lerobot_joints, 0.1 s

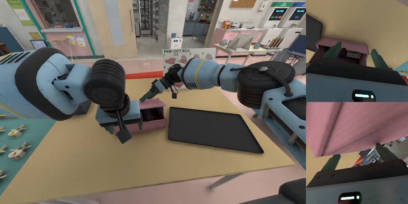R joints 130 18 -123 53 -9 60 136, 655 -49 890, -7 78 -62, -73 38 57, 108. L joints 135 23 -91 114 93 -89 92, 445 46 938, 17 0 -99, -1 100 0, 90. Torso joints 341. Base. Head -9 41. Camera 219 -14 1250, 74 -12 -66, -16 -99 0
{"right_j1.pos": 130.0, "right_j2.pos": 17.9, "right_j3.pos": -122.6, "right_j4.pos": 53.4, "right_j5.pos": -9.0, "right_j6.pos": 60.5, "right_j7.pos": 135.7, "right_grip.pos": 98, "left_j1.pos": 134.7, "left_j2.pos": 23.0, "left_j3.pos": -91.3, "left_j4.pos": 114.1, "left_j5.pos": 93.0, "left_j6.pos": -88.6, "left_j7.pos": 91.7, "left_grip.pos": 82, "t1.pos": 341.4, "forward.pos": 0.0, "left.pos": 0.0, "turn_left.pos": 0.0, "pan.pos": -9.5, "tilt.pos": 41.3}

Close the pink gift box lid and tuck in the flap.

{"right_j1.pos": 130.0, "right_j2.pos": 17.9, "right_j3.pos": -122.6, "right_j4.pos": 53.6, "right_j5.pos": -9.2, "right_j6.pos": 60.3, "right_j7.pos": 135.5, "right_grip.pos": 98, "left_j1.pos": 133.9, "left_j2.pos": 19.2, "left_j3.pos": -88.8, "left_j4.pos": 104.6, "left_j5.pos": 102.1, "left_j6.pos": -92.0, "left_j7.pos": 86.4, "left_grip.pos": 82, "t1.pos": 341.4, "forward.pos": 0.0, "left.pos": -0.1, "turn_left.pos": 0.0, "pan.pos": -9.4, "tilt.pos": 41.3}
